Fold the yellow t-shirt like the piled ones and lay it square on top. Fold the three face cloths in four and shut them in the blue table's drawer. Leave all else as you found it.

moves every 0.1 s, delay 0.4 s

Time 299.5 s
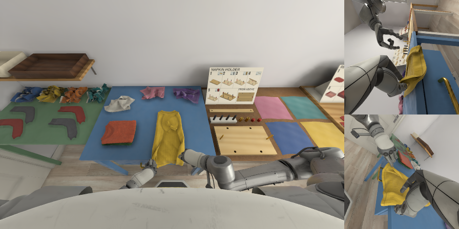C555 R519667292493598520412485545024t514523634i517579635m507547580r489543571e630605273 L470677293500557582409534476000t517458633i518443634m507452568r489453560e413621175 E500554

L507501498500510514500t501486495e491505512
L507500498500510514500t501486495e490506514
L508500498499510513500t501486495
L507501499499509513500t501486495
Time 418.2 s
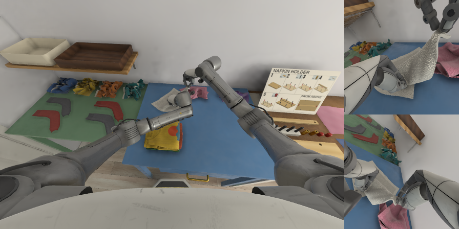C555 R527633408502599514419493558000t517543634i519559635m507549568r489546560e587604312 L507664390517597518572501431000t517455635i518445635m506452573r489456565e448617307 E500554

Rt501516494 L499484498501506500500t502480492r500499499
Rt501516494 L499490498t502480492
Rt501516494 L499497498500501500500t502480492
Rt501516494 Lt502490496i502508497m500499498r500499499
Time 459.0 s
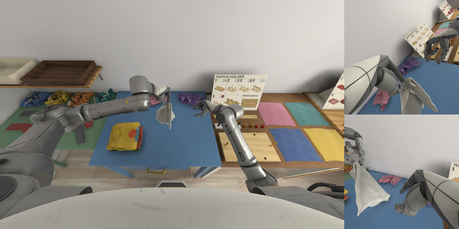C555 R537650362438579504487485598019t515527634i516576635m507547580r489543571e591640253 L492629365517599500449508414000t517458634i519441635m507452568r489453560e389594308 E500554

R494508493499503506500i500502500 L493500493498488500500t501484494
R494508492499502506500t500497500i500502500 L493499493499489500500t501484494
R494508492500502507500 L493499493499489500500t501484494
R494509492500503507500t500497500i500502500 L494499492498489500500t501484494
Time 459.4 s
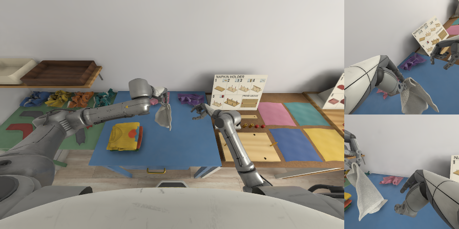C555 R534654359431573505492485599022t514525634i516578635m507547580r489543571e588642248 L489629362517598499464506407000t517458634i519441635m507452568r489453560e389597306 E500554

R495508493499503506500i500501500 L494499492498489501500t501484494
R497504495 L496500495499493501500t501484494
R499501497500500502500 Lt501484494
Lt501484494
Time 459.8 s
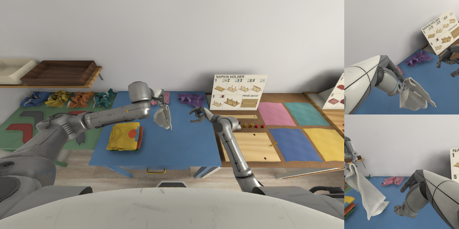C555 R532657357425566507497486599026t514522634i516581635m507547580r489543571e584643242 L486629360518598500480504402000t517458634i519441635m507452568r489453560e390601304 E500554

R500499500500500500500 L500499499t501484494
Lt501484494
Lt501484494
L500499499500499500500t501484494
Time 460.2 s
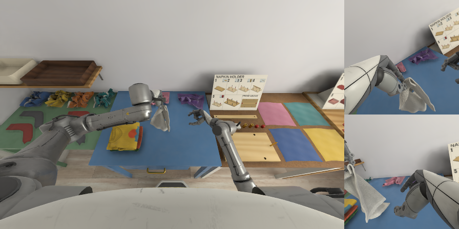C555 R530659355421561509500486599029t514520634i516582636m507547580r489543571e582644239 L484629358517598500491502400000t517458634i519441635m507452568r489453560e392603303 E500554

Lt501484494
Lt501484494
Lt501484494
Lt501484494
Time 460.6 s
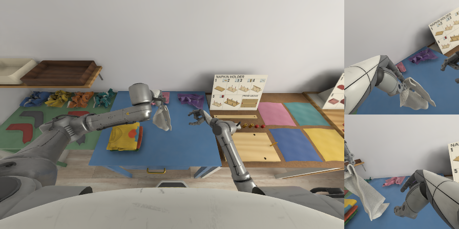C555 R530659355421561509500486599029t514520634i516582636m507547580r489543571e582644239 L484629358517599500491502400000t517458634i519441635m507452568r489453560e391603303 E500554

L500499498t501484494
Lt501484494
Lt501484494
Lt501484494
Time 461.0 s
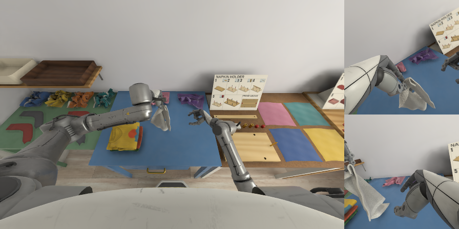C555 R530659355421561509500486599029t514520634i516582636m507547580r489543571e582644239 L484629358517599500491502400000t517458634i519441635m507452568r489453560e392603303 E500554

Lt501484494
Lt501484494
Lt501484494
Lt501484494
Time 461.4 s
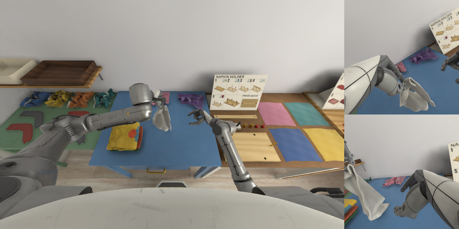C555 R530659355421561509500486599029t514520634i516582636m507547580r489543571e582644239 L484629358517599500491502400000t517458634i519441635m507452568r489453560e392603303 E500554

Lt501484494
Lt501484494
Lt501484494
Lt501484494
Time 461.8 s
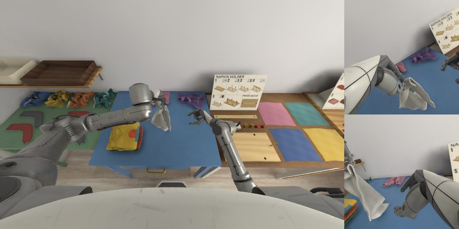C555 R530659355421561509500486599029t514520634i516582636m507547580r489543571e582644239 L484629358517598500491502400000t517458634i519441635m507452568r489453560e392603303 E500554

Lt501484494
Lt501484494
Lt501484494
Lt501484494
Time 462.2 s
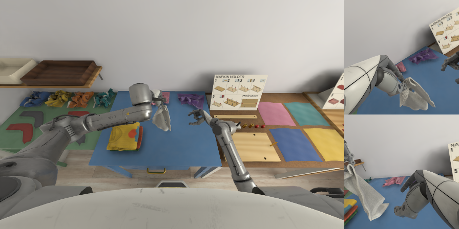C555 R530659355421561509500486599029t514520634i516582636m507547580r489543571e582644239 L484629358517598500491502400000t517458634i519441635m507452568r489453560e392603303 E500554

Lt501484494
Lt501484494
Lt501484494
Lt501484494
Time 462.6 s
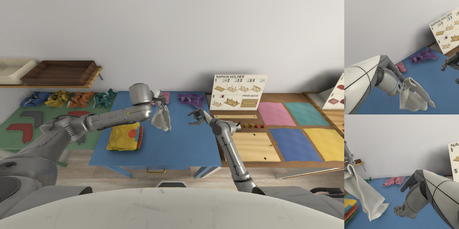C555 R530659355421561509500486599029t514520634i516582636m507547580r489543571e582644239 L484629358517598500491502400000t517458634i519441635m507452568r489453560e392603303 E500554

Lt501484494
R498501493500503500500t500501500i500499500 Lt501484494
R495502483499508500500e483503476 Lt501484494
R492503475498513500500i500498500e475503465 Lt501484494
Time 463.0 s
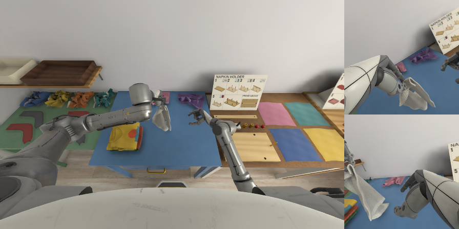C555 R530659355421561509500486599029t514520634i516582636m507547580r489543571e582644239 L484629358517598500491502400000t517458634i519441635m507452568r489453560e392603303 E500554

R490504472497515499500t500505499i500494499m500500499r500500499e468502461 Lt501484494
R488505473497516499500t500501500i500499500m499500500r500500501e460501462 Lt501484494
R487505476497516500500t500504500i500496500r500500499e455499464 Lt501484494
R487505480498516500500t500499501i500501501m500500501r500500501e451496468 Lt501484494
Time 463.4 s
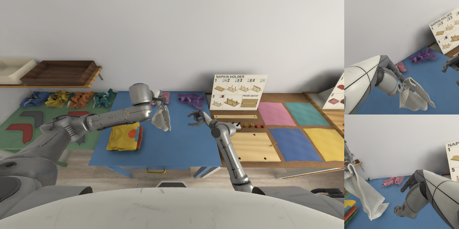C555 R529660352422561512506487599028t514520634i516581636m507547580r489543571e578645234 L484629358517599500491502400000t517458634i519441635m507452568r489453560e392603303 E500554

R486506483497515500500t500500501e448492473 Lt501484494
R488505488498512500500i500501500e466493482 Lt501484494
R494503494499507500500e506499494 Lt501484494
R499501498e538504504 Lt501484494
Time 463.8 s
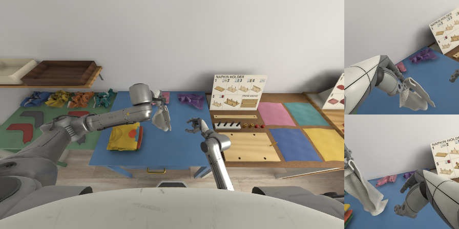C555 R525662343427563527528491596024t514523634i516578635m506547580r489543571e563645218 L484629358517598500491502400000t517458634i519441635m507452568r489453560e392603303 E500554

Re550503510 Lt501484494
R502500499e551501513 Lt501484494
Re551499516 Lt501484494
Re550497519 Lt501484494
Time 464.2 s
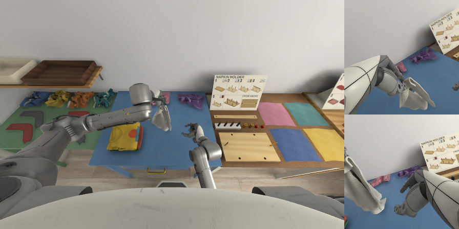C555 R521664338433564538544494589024t514523634i516579636m507547580r489543572e552643209 L485629358517598500491502400000t517458634i519441635m507452568r489453560e393603304 E500554

Rt500501500e547495522 Lt501484494
R495502497499504500500e515499510 Lt501484494
R488505495498511500500t500501500i500499500e476504495 Lt501484494
R481508493498515500500e454506487 Lt501484494
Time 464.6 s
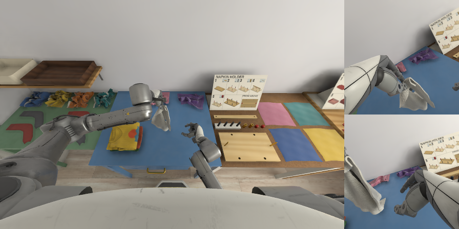C555 R521664338433564538544494589024t514523635i516579636m507547581r489543572e572644214 L484629358517599500491502400000t517458634i519441635m507452568r489453560e392603303 E500554

R478510493498516500500t500501500e451504489 Lt501484494
R476510495498516501500i499498500e453502494 L499499499t501484494
R475511496497515501500t501502500i500499500e457501499 Lt501484494
R476512497497515500500t500501500i500499500e463501504 Lt501484494
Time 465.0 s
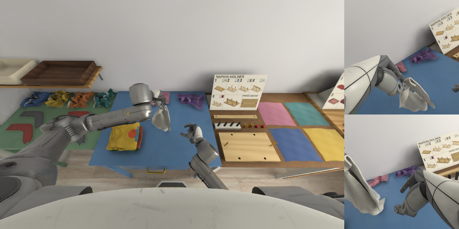C555 R518665337436564542551495586023t514523635i516579636m507547581r489543572e577643217 L484629358517599500491502400000t517458634i519441635m507452568r489453560e391603303 E500554

R476511498498515500500t500501500i500498500e469500509 Lt501484494
R482507498499510500500e480500508 Lt501484494
Ri500499500 Lt501484494
Lt501484494
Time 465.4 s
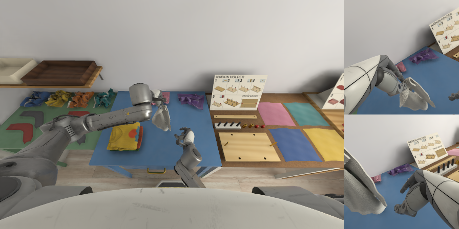C555 R510670336446566553569498572021t514524635i516577636m507547581r489543572e559644213 L484629358517598500491502400000t517458634i519441635m507452568r489453560e392603303 E500554

Lt501484494
Lt501484494
Lt501484494
Lt501484494
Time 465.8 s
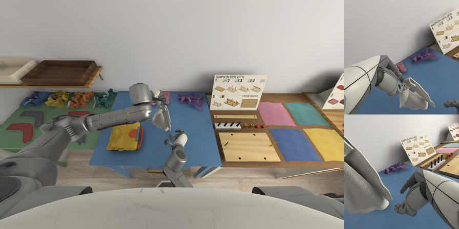C555 R503673336455567559579499561020t514525635i516576636m507547581r489543572e550644215 L484629358517598500491502400000t517458634i519441635m507452568r489453560e392603303 E500554

R501500500 Lt501484494
Lt501484494
Lt501484494
Lt501484494
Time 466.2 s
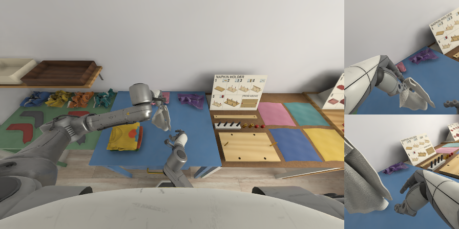C555 R503673336455567559579500561020t514525635i516576636m507547581r489543572e550644216 L484629358517598500491502400000t517458634i519441635m507452568r489453560e392603303 E500554

Lt501484494
Lt501484494
Lt501484494
Lt501484494
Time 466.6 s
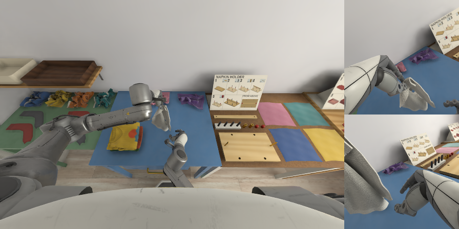C555 R503674336455567559579500561020t514525635i516576636m507547581r489543572e550644216 L484629358517598500491502400000t517458634i519441635m507452568r489453560e392603303 E500554

Lt501484494
Lt501484494
Lt501484494
Rt500501500 Lt501484494
R498500504e504503511 Lt501484494
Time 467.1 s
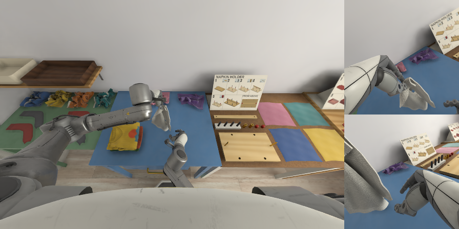C555 R503674336455567559579500561020t514525635i516576636m507547581r489543572e550644216 L484629358517598500491502400000t517458634i519441635m507452568r489453560e392603303 E500554

R495500510e509505522 Lt501484494
R493500514e511505529 Lt501484494
R493500515i500499500e511504530 Lt501484494
R493500514500500501500e510503530 Lt501484494
R493499513e509502530 Lt501484494
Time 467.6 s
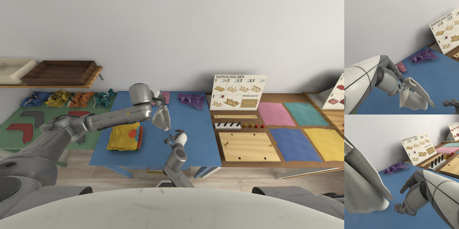C555 R502674337455567559579500561020t514526635i516576636m507547581r489543572e551645217 L484629358517598500491502400000t517458634i519441635m507452568r489453560e392603304 E500554

R493500513e509501531 Lt501484494
R493500513500500500500e508500530 Lt501484494
R496499509e504500520 Lt501484494
Re501500509 Lt501484494
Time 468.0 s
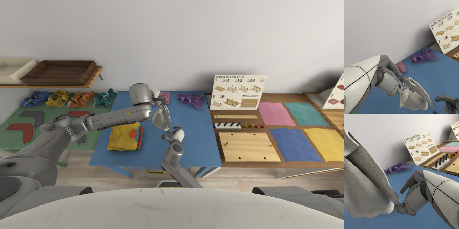C555 R498674344454567559579500561019t514526635i517575636m507547581r489543572e555647229 L484629358517598500491502400000t517458634i519441635m507452568r489453560e392603303 E500554

Lt501484494
Lt501484494
Lt501484494
Lt501484494
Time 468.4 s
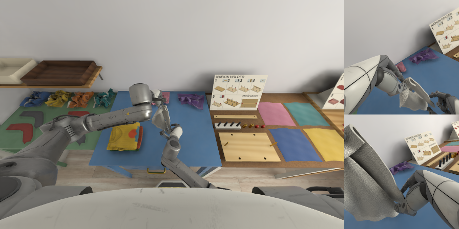C555 R496674348454567559579500561019t514526635i517575636m507547581r489543572e558647239 L484629358517598500491502400000t517458634i519441635m507452568r489453560e392603303 E500554

Lt501484494
Rt501503500i500497500 Lt501484494
Rt500505499i500495499m500500499r500500499 Lt501484494
Rt501510498i501490498m500500497r500500497 Lt501484494
Rt501503500i500497500m500501500r500500499 Lt501484494
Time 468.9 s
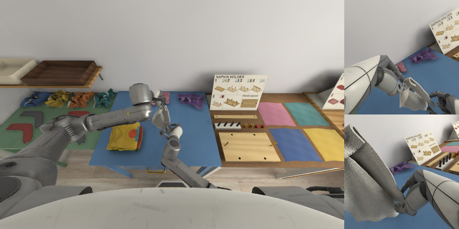C555 R496674348454567559579500561019t514526635i517575636m507547581r489543572e558647240 L484629358517598500491502400000t517458634i519441635m507452568r489453560e392603303 E500554

Rt500502500i500498500 Lt501484494
Rt500506499i500494499m500500499r500500499 Lt501484494
R501500499t500500501i499499500m500500501r500500501 Lt501484494
Rt500502500i500498500m500499500 Lt501484494
Rt500507498i501493498m500500498r500500499 Lt501484494
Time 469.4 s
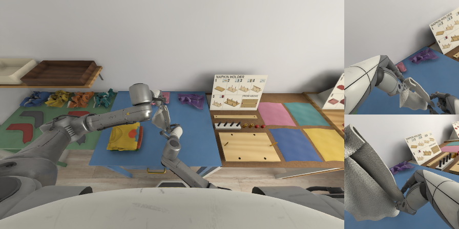C555 R496674348454567559579500561008t516533633i517568635m507547579r489543570e558647240 L484629358517598500491502400000t517458634i519441635m507452568r489453560e392603303 E500554

Rt500501500i500500501m500500501r500500501 Lt501484494
Rt500501500i500501500m500500501 Lt501484494
Rt500503499i500498499m499500500r500500499 Lt501484494
Rt500499500i500499500m499500500r500500501 Lt501484494
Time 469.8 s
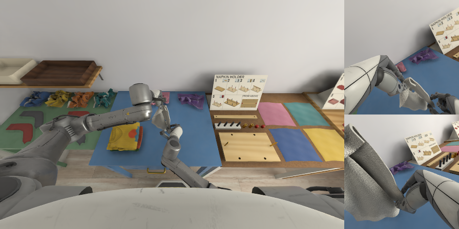C555 R496674348454567559579500561006t516534634i517566635m507547580r489543571e558647240 L484629358517598500491502400000t517458634i519441635m507452568r489453560e392603303 E500554

Rt500504499i501495499m500500498r500500498 Lt501484494
Rt499497502i499505502m500500501r500500501 Lt501484494
Rt500499501i500501501 Lt501484494
Rt500502500i500498500m500500501 Lt501484494
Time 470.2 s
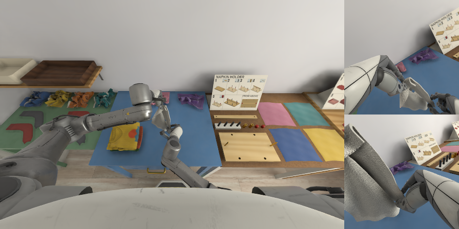C555 R496674348454567559579500561000t517539633i517562634m507547579r489543570e558647240 L484629358517598500491502400000t517458634i519441635m507452568r489453560e392603303 E500554

Rt500501500i500499500m500500501 Lt501484494
Ri500499500 Lt501484494
Rt500503499i500497499m500500499r500500499 Lt501484494
R500499500500500499500t500500501i500500501m500501500r500500501 Lt501484494
Rt500503501i500497501m500501500 Lt501484494
Rt500502501i500498501m500500501r500500501 Lt501484494
